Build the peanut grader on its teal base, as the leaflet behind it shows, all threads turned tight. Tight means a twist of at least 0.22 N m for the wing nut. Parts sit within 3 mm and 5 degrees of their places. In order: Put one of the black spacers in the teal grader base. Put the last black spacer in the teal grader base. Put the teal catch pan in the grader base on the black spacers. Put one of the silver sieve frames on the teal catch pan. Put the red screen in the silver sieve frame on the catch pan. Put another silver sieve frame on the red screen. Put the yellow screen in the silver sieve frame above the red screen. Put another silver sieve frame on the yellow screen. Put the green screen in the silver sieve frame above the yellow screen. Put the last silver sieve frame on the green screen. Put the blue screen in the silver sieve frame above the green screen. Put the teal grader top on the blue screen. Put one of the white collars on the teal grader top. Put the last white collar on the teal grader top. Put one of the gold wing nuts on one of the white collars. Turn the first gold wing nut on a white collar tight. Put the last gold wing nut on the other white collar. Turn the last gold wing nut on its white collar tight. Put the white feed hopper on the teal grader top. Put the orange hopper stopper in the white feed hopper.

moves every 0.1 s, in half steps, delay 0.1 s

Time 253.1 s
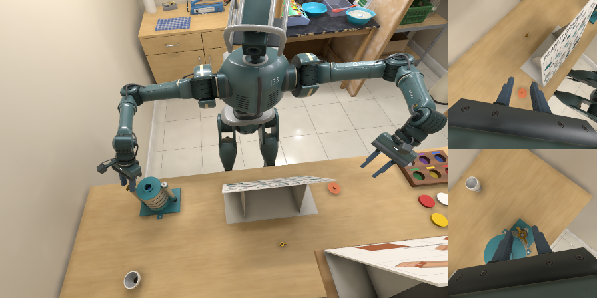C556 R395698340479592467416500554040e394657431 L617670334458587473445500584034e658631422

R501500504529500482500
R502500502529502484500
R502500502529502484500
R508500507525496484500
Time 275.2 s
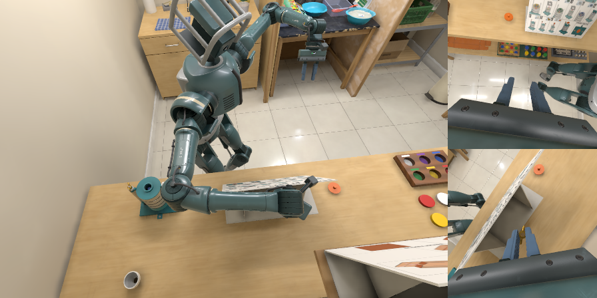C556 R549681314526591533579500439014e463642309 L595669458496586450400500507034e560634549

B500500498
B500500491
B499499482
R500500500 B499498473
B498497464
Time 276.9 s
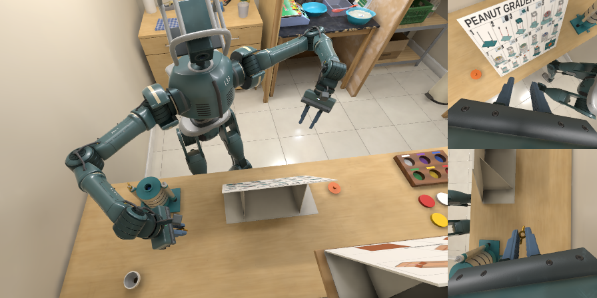C556 R454681294540591512529500404014e380642340 L574669385468586461423500564034e599634479

B496495429
B497496434
B497496439
B497496445
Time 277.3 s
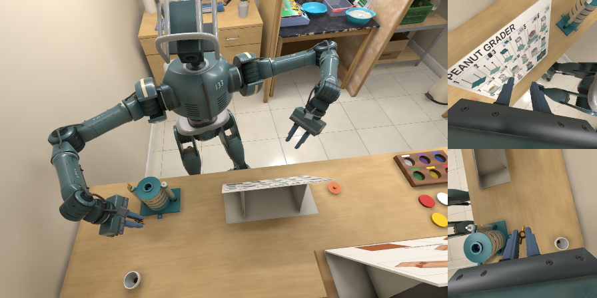C556 R419681302542591503507500400014e357642363 L556669364460587469439500579034e601634451

B498497453
B498497461
B498498469
B499498478
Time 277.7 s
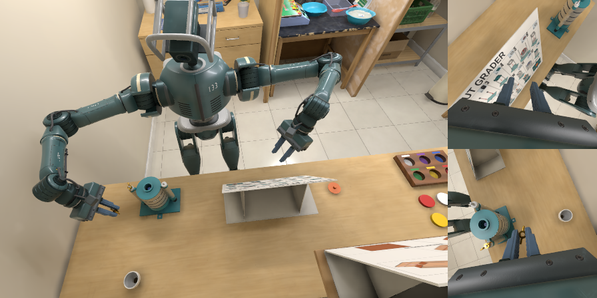C556 R397681311542591497492500400014e345642381 L541669352456587476451500587034e599634431

B500499487
hold
hold
hold
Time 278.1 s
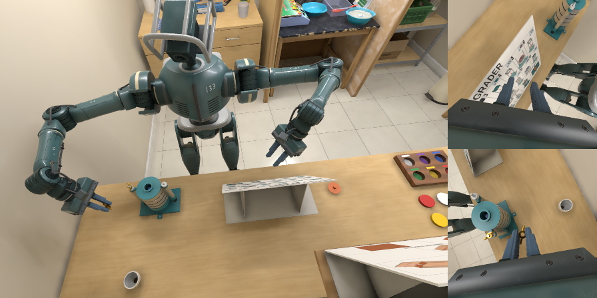C556 R390681315542591495488500401014e342642386 L537669348455587478455500590034e598634425

hold
hold
R505490503500496500500
R512480510500490500500
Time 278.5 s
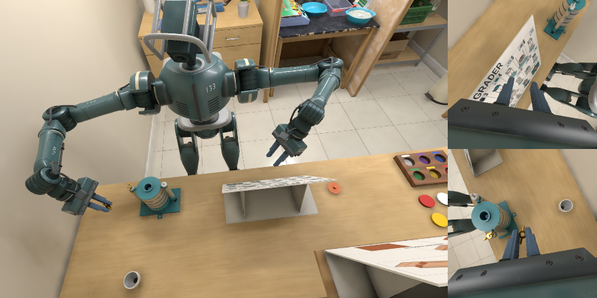C556 R390681315542591495488500401014e342642386 L537669348455586478455500589034e598634425

R533484524500480500500
R555496540500468500500
R571510551500452500500
R583524559502442500500
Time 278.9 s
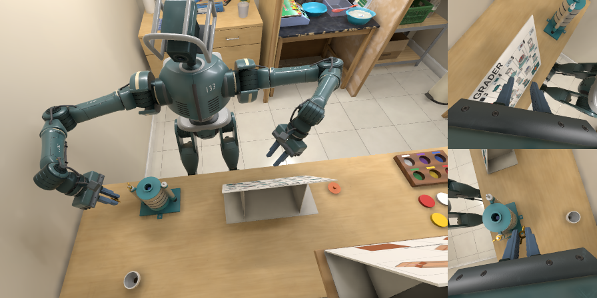C556 R399679321542591503508499400014e342641385 L537669349455586478455500589034e598634425

R581532558502440500500
R571534551502446500500
R557530544502460498500e519498474
R545524534500472498500
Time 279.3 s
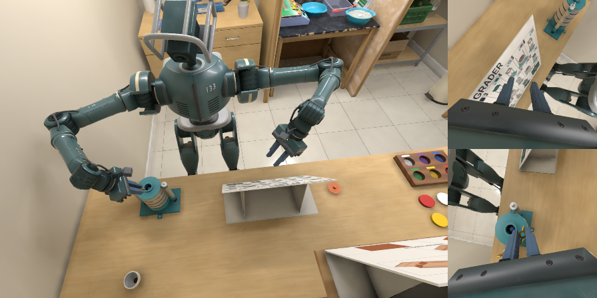C556 R416686333536591521549501413014e347643378 L537669348455586478455500589034e598634425

R531516522500484500500
R519512515500492500500
R507506507
hold
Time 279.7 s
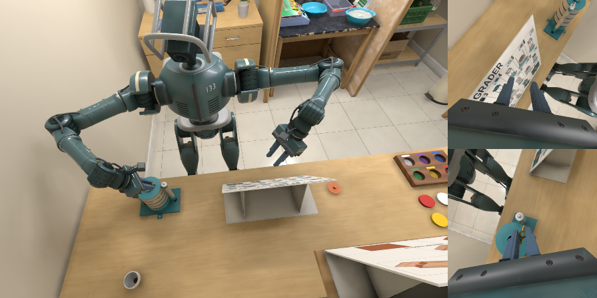C556 R422689338534591525558500419014e349642375 L537669348455586478455500589034e598634425

R498500500500500500500
hold
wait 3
R519504515
R536510528
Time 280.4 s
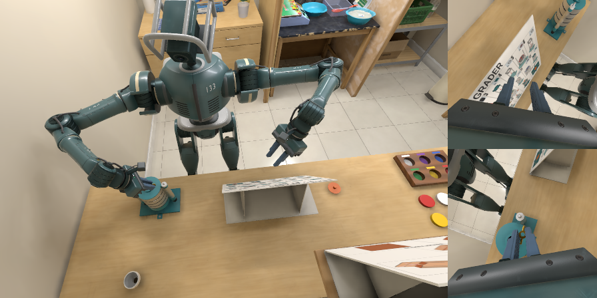C556 R422689338534591524558500419014e349643375 L537669349455586478455500589034e598634425

R539514531
R532514526
R520516517
R507516505
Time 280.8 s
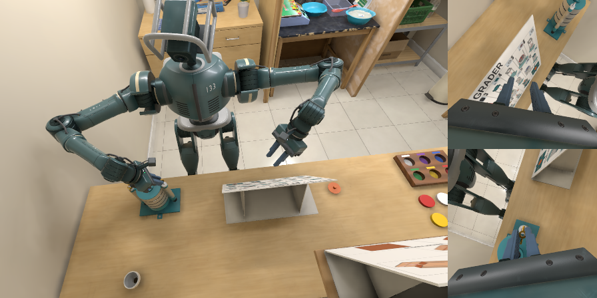C556 R429692344534591524558500419014e350643374 L537669349455586478455500589034e598634425

R500514500
R500512500
R500508500
hold
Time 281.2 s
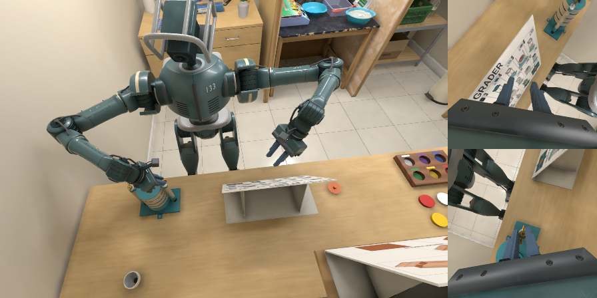C556 R430695345534591525558500418014e350644374 L537669348455586478455500589034e598634425

hold
hold
R500506500
R500510500500504500500
R500508498500532500500
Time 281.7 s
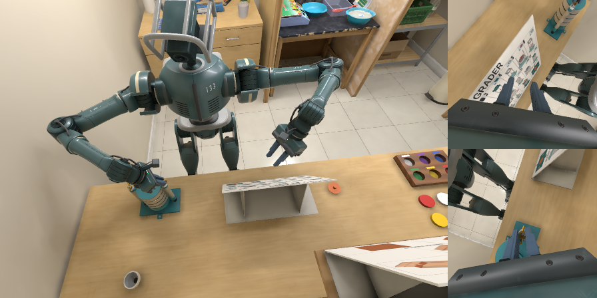C556 R430696345534591524558500418014e350645374 L537669349455586478455500589034e598634425

R500502498498562500500
R499502496498576500500e471492540
R499500494500578500500
R499500494500578500500
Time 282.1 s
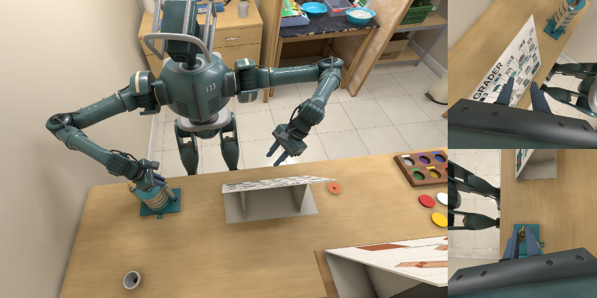C556 R431697345541591509523500403014e346644380 L537669349455586478455500589034e598634425

R497500494500578500500
R497500494500580500500
R497500494500574500500
R497498494500546500500
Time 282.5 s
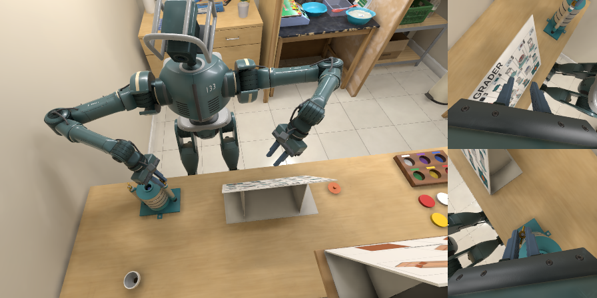C556 R431697344539591485464500407014e342644385 L537669349455586478455500589034e598634425

hold
hold
hold
R500500500
hold
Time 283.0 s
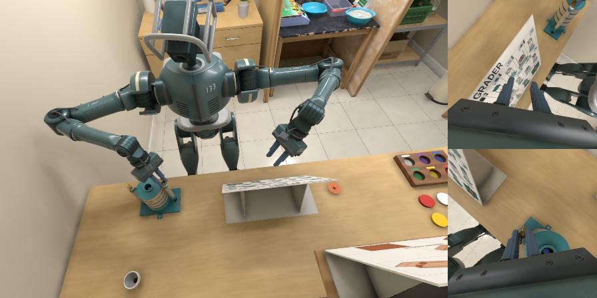C556 R431697344535591478447500416014e342644385 L537669349455586478455500589034e598634425

hold
hold
R500500500500500500526
hold
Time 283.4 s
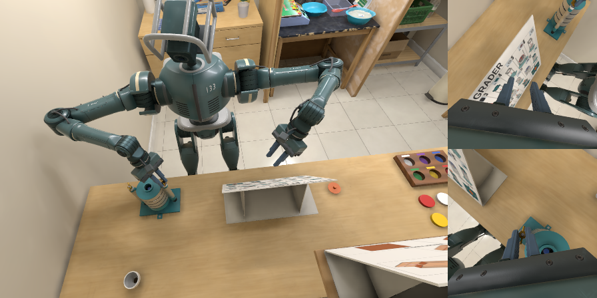C556 R431697344535591478446500416014e342644385 L537669348455586478455500589034e598634425

hold
hold
hold
hold
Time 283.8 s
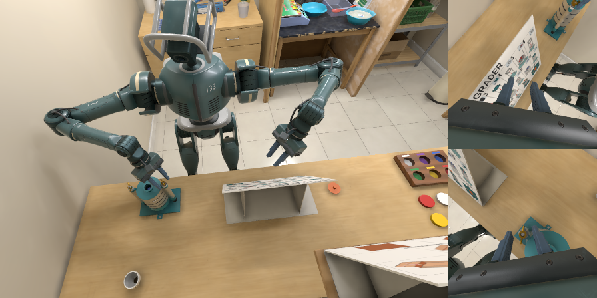C556 R431697344535591478446500416040e342644385 L537669349455586478455500589034e598634425

R498500498503500506500
R498500498509500517500
R498502498518500527500
R498502500520500531500
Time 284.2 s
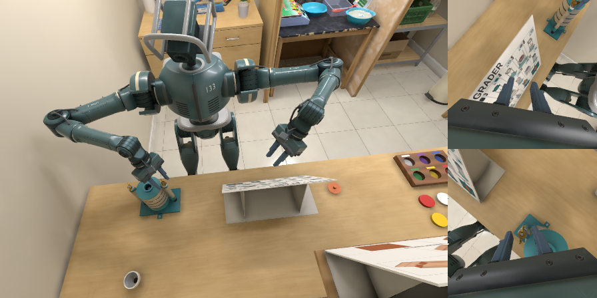C556 R430697344528595482446500416040e344643381 L537669349455586478455500589034e598634425

R498502502521500533500
R496502503521500533500
R494502509516496528500
R485502527509486515500
